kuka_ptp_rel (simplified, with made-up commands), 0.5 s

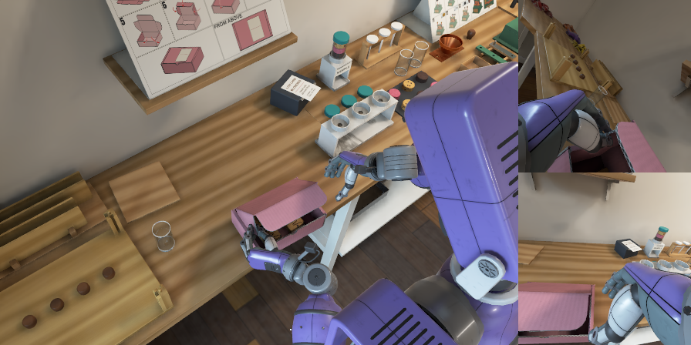R joints 47 47 -47 137 29 -95 97, 397 -114 191, 9 38 -92, 90 -43 -9, 62, tips 15 8 125, 21 85 125, 4 85 125, -13 86 122. L joints 6 17 -39 114 -57 -63 157, 448 103 118, 90 -36 -25, -35 -93 10, 0, tips 15 -40 124, 22 -51 125, 4 -54 125, -12 -51 121. Torso joints 526. Base. Camera 19 439 1121, 46 -37 -81, -61 -79 2

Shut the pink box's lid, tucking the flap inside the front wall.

R: PTP_REL {A1 23.46, A2 -18.83, A3 -13.61, A4 -27.84, A5 19.78, A6 -7.60, A7 -21.79}
L: PTP_REL {A1 -0.04, A2 -0.06, A3 -0.08, A4 0.04, A5 -0.13, A6 -0.07, A7 -0.03}
